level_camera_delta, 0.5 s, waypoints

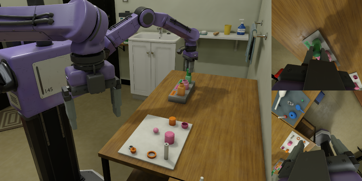R -102 266 432, 0 100 0, -89 0 -46, 94. L 317 472 1279, 0 100 0, 35 0 -94, 26. Base. Camera 595, -1 43 90, 100 3 0

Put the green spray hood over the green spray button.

R501500501 L501495500500500500474 B500500500
